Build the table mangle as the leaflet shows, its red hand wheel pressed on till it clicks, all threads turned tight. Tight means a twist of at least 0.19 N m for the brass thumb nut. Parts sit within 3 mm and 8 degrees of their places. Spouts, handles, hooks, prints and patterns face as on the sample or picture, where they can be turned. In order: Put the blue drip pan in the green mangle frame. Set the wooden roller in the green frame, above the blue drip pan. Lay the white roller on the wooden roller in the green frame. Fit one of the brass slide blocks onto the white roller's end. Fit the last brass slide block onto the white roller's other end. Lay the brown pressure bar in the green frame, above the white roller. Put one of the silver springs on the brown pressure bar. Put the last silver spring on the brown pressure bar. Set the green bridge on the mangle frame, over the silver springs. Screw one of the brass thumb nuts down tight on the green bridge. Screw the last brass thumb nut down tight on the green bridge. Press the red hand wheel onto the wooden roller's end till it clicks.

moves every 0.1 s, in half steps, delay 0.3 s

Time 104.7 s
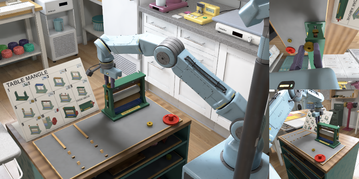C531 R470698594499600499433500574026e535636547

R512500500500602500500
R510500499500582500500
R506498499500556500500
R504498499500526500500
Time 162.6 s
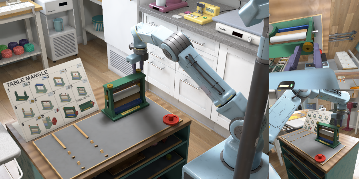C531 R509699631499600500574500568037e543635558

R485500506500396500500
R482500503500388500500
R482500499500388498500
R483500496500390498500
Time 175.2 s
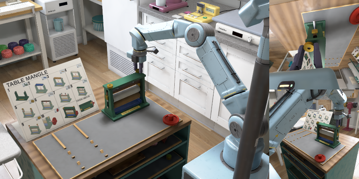C531 R508699626500600501568501426027e568630574

hold
hold
R500500500500512500500
R500500498500520500500
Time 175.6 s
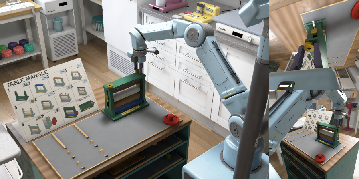C531 R508699625500600501559501419027e568630574

hold
R500500498500506500500
hold
hold
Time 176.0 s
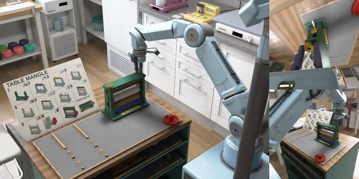C531 R508699625499600501552501415026e567629573

R500500498500510500500
R500500498500518500500
R500500498500516500500
hold
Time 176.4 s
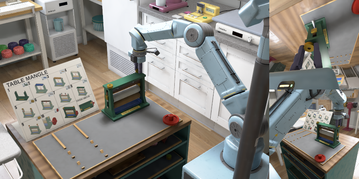C531 R508699625499600501551501414026e567629573

hold
R500500500500502500510
R500500500500502500509
hold
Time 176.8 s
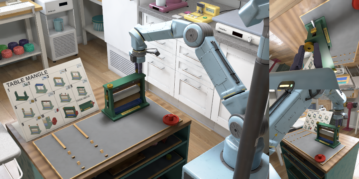C531 R507699625499600501544501410026e567629573

hold
R500500500
hold
hold
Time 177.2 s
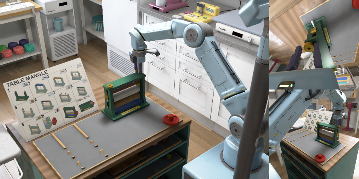C531 R507699625499600501543501410035e567629573

R502478498
R505460491500502500503
R518462473503514504500
R532480457503526508500
R542494443505534509500
R545506437505536509500
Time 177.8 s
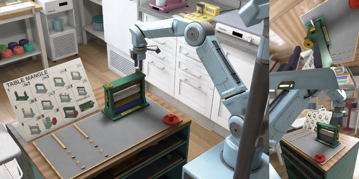C531 R508693624499600501542502409038e567627571

R545518439503536510500
R544530443504536512500
R541540447504534512500
R541546449502534512500
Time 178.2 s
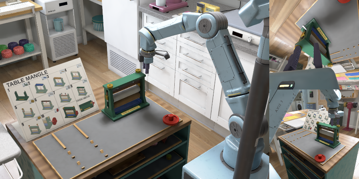C531 R517693611493600506517507402038e577614561

R539552452502536512500
R537554452502534512500
R535556452502534514500
R536558454500534514500
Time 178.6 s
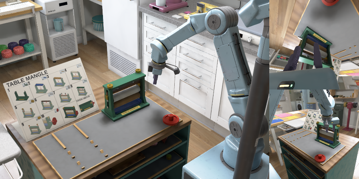C531 R526702600486598511490510401038e583607552

R536560454500534514500
R536558454500534514500
R534558457498532514500
R531556461498530514500
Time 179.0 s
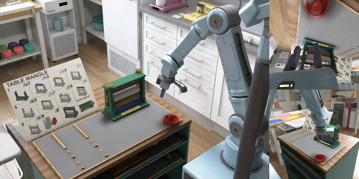C531 R534715590480597516465508407038e584604547

R520544473499524510500
R512528484499516506500
R505514493
hold
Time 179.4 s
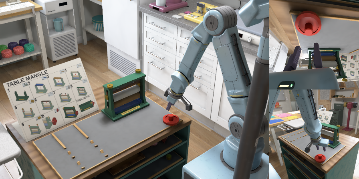C531 R541727581474594520443502418038e581605548

R500500500500500500500
hold
R500502500
R500514500
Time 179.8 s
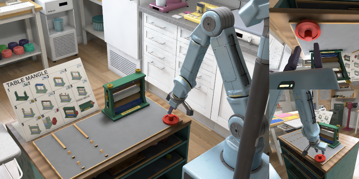C531 R542730580473594521439501421038e579607550

R500528502500498500500
R500538502
R500540502
R500532502
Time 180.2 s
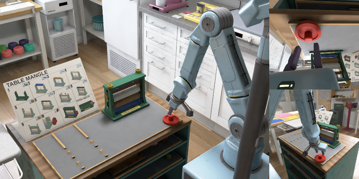C531 R542732580473594521439500421038e578608551

R503522504
R502512502
hold
hold
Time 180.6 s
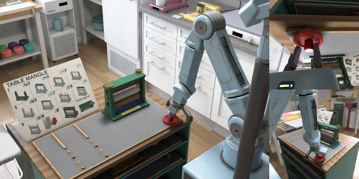C531 R542740581473594521440500420038e573613557

R502500500500500500462
hold
R500500500
hold
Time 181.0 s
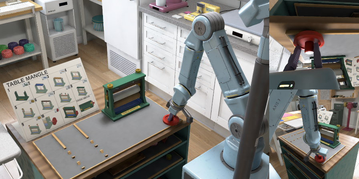C531 R542741581473594521440500420038e573614559

hold
hold
hold
hold
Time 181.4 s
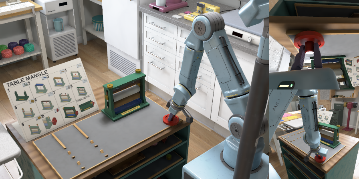C531 R542741581473594521440500420024e573614559

R500486500
R500474502498502502500
R499474510491510507500
R499482520482518513500
R498486531478522515500
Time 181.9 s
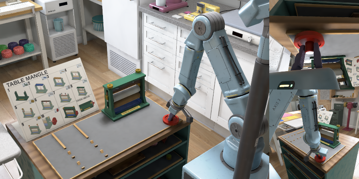C531 R542739581472594521440500420024e575612557

R499488533476524516500
R499490535474524514500
R500490538472526514500
R500490538472526514500
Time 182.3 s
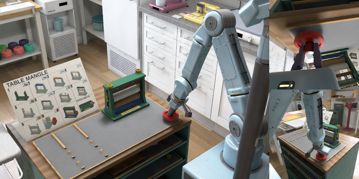C531 R542735585467593514432487428024e586613563

R497492537472524512500
R497494537473522510500
R495494537471524510500
R493494535471524510500
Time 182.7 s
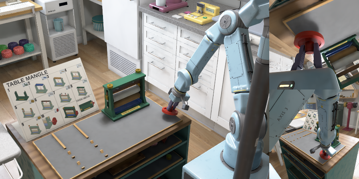C531 R542733593459591501421465450024e606620576

R491494536471522508500
R491494536469522509500
R489494536469522507500
R487496534469522507500
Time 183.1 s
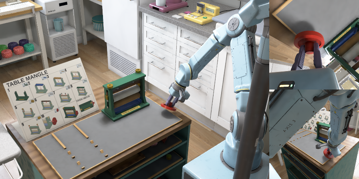C531 R541732600452587491418451470024e613626581

R485496535468522505500
R487496534468520505500
R483494533468520505500
R481496533466520503500
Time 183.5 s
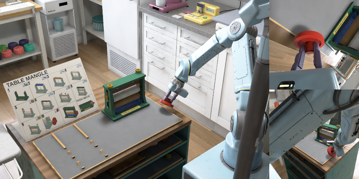C531 R539731608445581480418443497024e616633587

R481496533466518503500
R481496533466518503500
R481498533466518501500
R479498534465518499500e485544524
